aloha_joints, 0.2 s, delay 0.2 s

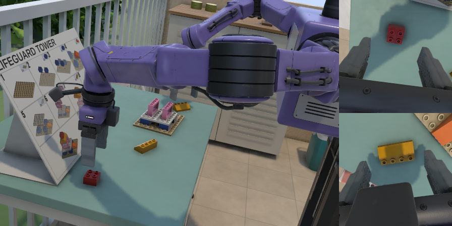R joints 110 56 53 121 -68 -80 -57, 423 -218 58, 0 0 -100, 63 77 0, 86. L joints 106 61 60 98 -58 -88 -112, 512 326 82, 0 0 -100, 13 -99 0, 74. Torso joints 692. Base. Camera 221 988 515, 18 -90 -40, -96 -26 14
[1.856, 1.060, 1.052, 1.719, -1.015, -1.532, -1.961, 0.78, 1.918, 0.980, 0.933, 2.105, -1.188, -1.394, -0.993, 0.91, 0.692, 0.000, 0.000, 0.000]

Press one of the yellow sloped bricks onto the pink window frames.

[1.857, 1.061, 1.051, 1.724, -1.022, -1.529, -1.956, 0.78, 1.896, 0.969, 0.928, 2.093, -1.211, -1.373, -0.997, 0.91, 0.692, 0.000, 0.000, 0.000]
